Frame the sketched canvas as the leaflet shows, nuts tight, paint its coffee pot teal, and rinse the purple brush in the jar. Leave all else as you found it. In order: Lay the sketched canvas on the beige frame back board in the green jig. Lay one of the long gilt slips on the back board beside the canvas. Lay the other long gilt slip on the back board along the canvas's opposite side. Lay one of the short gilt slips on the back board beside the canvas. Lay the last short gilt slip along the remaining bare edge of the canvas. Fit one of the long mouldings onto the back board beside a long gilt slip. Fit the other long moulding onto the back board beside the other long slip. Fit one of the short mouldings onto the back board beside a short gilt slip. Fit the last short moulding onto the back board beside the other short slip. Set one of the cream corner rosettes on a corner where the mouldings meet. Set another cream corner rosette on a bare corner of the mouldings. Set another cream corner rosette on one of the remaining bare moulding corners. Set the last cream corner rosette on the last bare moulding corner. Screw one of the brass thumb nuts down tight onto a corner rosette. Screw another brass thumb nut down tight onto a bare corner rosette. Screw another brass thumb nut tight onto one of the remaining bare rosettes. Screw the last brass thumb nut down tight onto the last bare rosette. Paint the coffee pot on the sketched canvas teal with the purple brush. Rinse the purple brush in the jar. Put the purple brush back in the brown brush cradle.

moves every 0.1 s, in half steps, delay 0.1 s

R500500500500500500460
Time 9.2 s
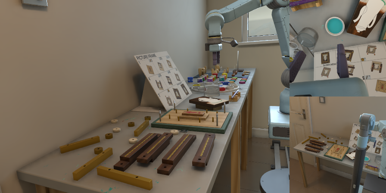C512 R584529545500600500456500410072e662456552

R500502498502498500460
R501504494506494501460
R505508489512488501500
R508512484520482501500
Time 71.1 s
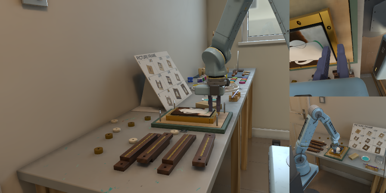C512 R565566470500600500590500456016e592448431

R500472500
R497464495
R492460490
R479464478
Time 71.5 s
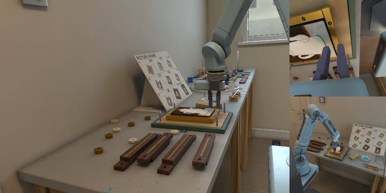C512 R565560469500600500590500456016e594445427

R464474462
R448486446500500500522
R434496434
R427502428
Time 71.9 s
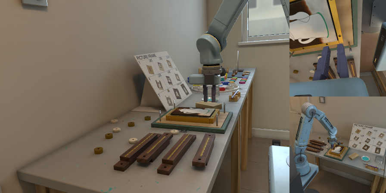C512 R557554461500600500590500456016e593443419

R425504423
R423502421
R423502423
R429502428
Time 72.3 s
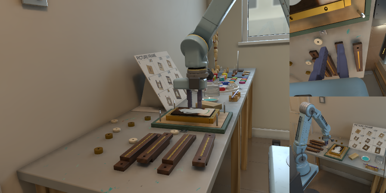C512 R541555445500600500590500456027e587443415

R438502435
R453502451
R469502469
R484500483
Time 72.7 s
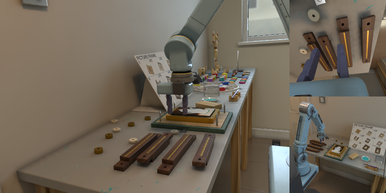C512 R527555432500600500590500456038e580444413

hold
hold
hold
hold
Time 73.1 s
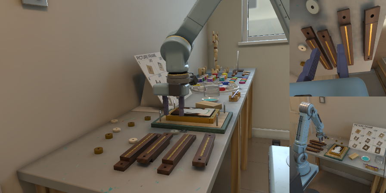C512 R525555430500600500590500456038e579445412

R501504496
R504510491
R507520479
R512528468
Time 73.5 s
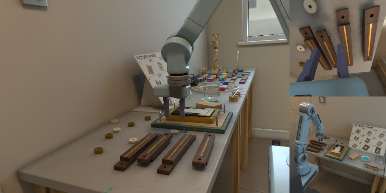C512 R526557428500600500590501456038e578445412

R514536460500502498500
R515540456
R514542460
R511538472
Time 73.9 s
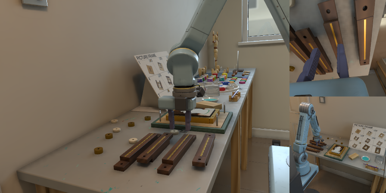C512 R529565419501600500589500455038e574446411

R504536484498500500500
R499528496
R498520501
R498512501
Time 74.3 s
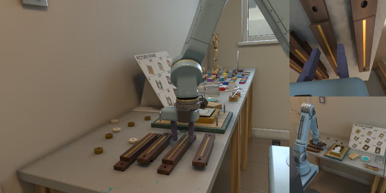C512 R529572416501600500589499455038e568449412

hold
R500502500500500500462
hold
hold
hold
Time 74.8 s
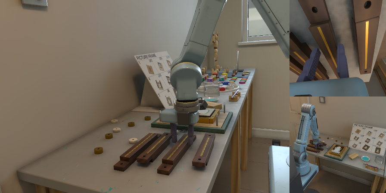C512 R529573417501600500589499455038e567450413

hold
hold
hold
hold
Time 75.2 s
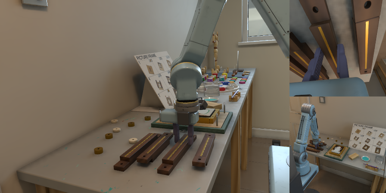C512 R529573417501600500589499455030e567450413

hold
hold
hold
hold
R500484500
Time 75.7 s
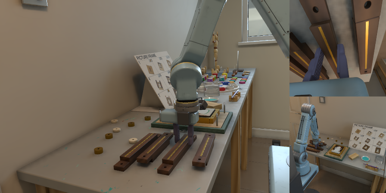C512 R529573417501600500589499455029e567450413

R500466500
R503444505
R507426512500502500500
R516426525500512500500
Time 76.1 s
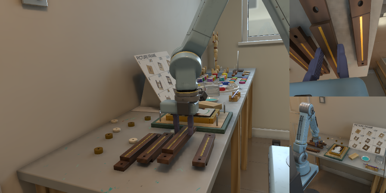C512 R530564417501600500589499455029e573446411

R522440535500524500500
R530468545500544500500
R534490552500560500500
R537498557500568500500
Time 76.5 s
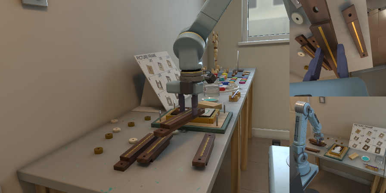C512 R535553425500600500575500434029e586442406

R535500556500568500500
R536500554500568500500
R537500557500570500500
R538500555500570500500
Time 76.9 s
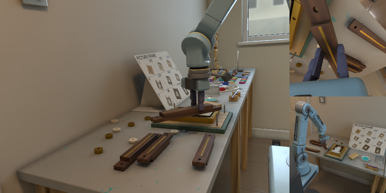C512 R543553438500600500531500405029e588441408

R536500554500568498500
R537500557500568498500
R536500554500566500500
R530506545500556500500
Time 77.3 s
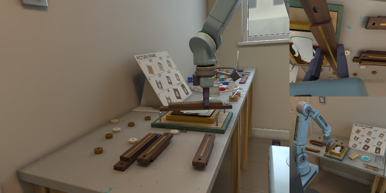C512 R552553450500600499479500402029e589441411

R521512532500538500500
R510508517500520500500
hold
R500500500502500500500
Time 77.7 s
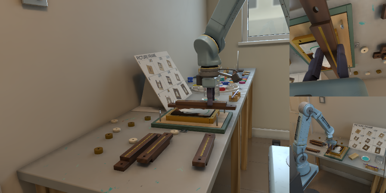C512 R556555456500600499456499410029e589442414

R500500500
hold
hold
R488500497
R475500494
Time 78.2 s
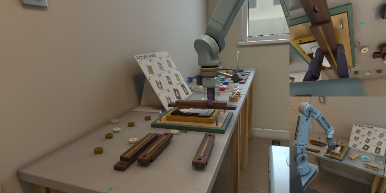C512 R556555456500600500456500410029e589442414

R459502492
R451502492
R452506492
R465506493
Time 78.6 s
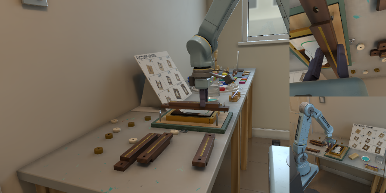C512 R547555454500600500456500410029e585443415

R481504495
R494502499
hold
hold
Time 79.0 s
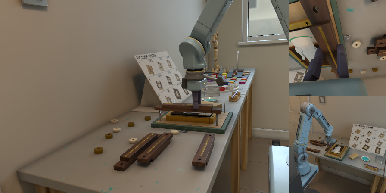C512 R543557453500600500456500410029e582445415

R500500502502500499500
R500502502
R500506500
R502510500
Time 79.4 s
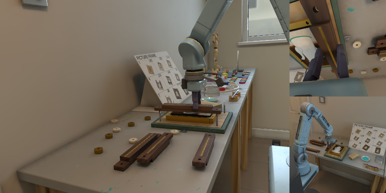C512 R543557453501600501456501410029e581445415

R500518500
R500524500
R500528500
R500528500
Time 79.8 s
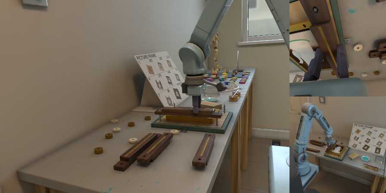C512 R543561453501600501456501410029e579446417

R500526500
R500524500
R500514500
R500506500
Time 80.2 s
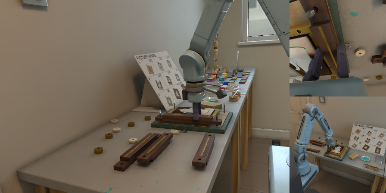C512 R543567453501600501456501410029e575448421

hold
hold
R500498500500500500510
R500498500500500500504
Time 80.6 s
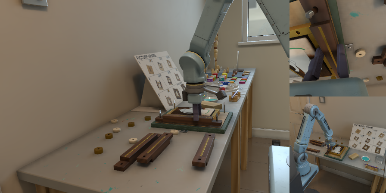C512 R543567453501600501456501410029e575448421

R500500500
hold
R500500500
R500494500
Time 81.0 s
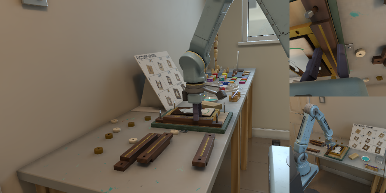C512 R543567453501600501456501410033e575448421

R500484500
R500470500
R498458500500498500500
R493452496500494500500
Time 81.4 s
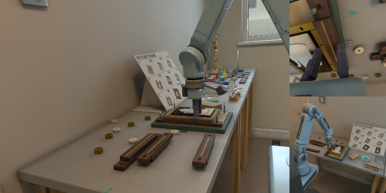C512 R543562453501600501456501410033e577447419

R485452494500486500500
R472464489500472500500
R456478485500458500504
R443492479500444500500
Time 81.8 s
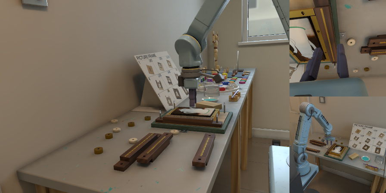C512 R538553452501600501471501404033e582444414

R434500475500434500500
R428504474500430500500
R428506476500430500500
R430506476500430500500
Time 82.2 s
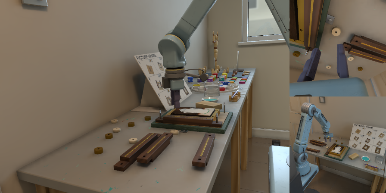C512 R523553447500600501520501402037e576446416

R430504476500430502500
R430504474500430502500
R432504477500432500500
R437504478500438500500
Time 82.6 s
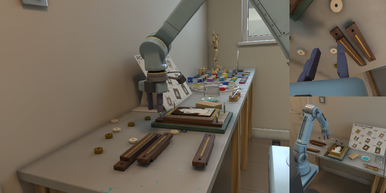C512 R508554441500600501567501426037e569451420

R449504481500450500500
R464502487500464500500
R477502492500478502500
R490500498500490502500
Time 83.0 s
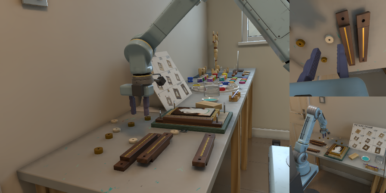C512 R498555438500600501588500453037e562455423

hold
hold
R503504497
R505510489
R508520477
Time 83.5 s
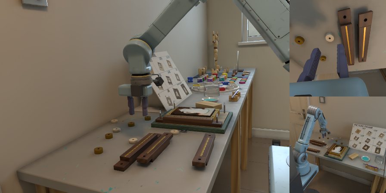C512 R497555437499600501589501455037e561455423

R512528468
R514536460499500498500
R517540457
R516542461
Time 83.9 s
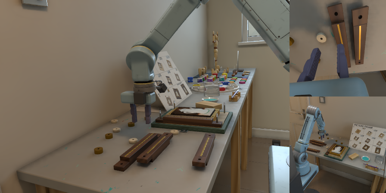C512 R500561431500600500589500455037e560456421

R512540468
R504536484
R499528496
R500520502
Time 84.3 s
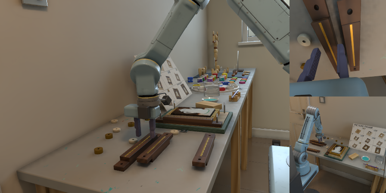C512 R502570424500600500589500455037e556458420

R498512501
hold
R500502500500500500463
R500500500
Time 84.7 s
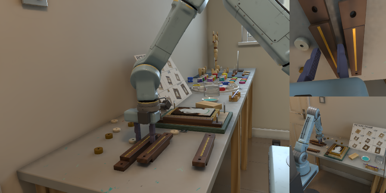C512 R502573425500600500589500455037e554459421

hold
hold
hold
R500500500
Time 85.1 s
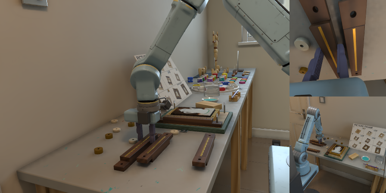C512 R502573425500600500589500455030e554459421

hold
hold
R500486500
R502468500
